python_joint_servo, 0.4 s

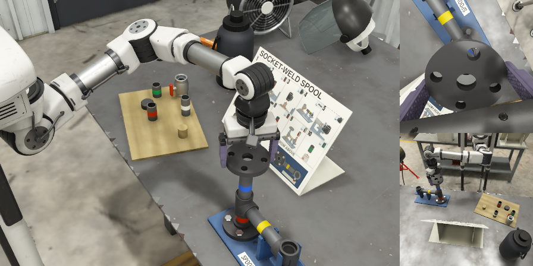R joints -5 105 82 94 74 97 29, 615 -363 263, 0 0 -100, -86 51 0, 106. Torso joints 616. Base. Camera 13 -904 1045, 48 58 -66, 76 -65 -1
arm.servo_j([-0.083, 1.836, 1.430, 1.640, 1.296, 1.691, 0.515])
arm.gripper.move(0.106)
torso.move(0.616)
base.move(0.000, 0.000, 0.000)

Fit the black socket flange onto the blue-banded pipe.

arm.servo_j([-0.083, 1.817, 1.445, 1.650, 1.309, 1.672, 0.518])
arm.gripper.move(0.096)
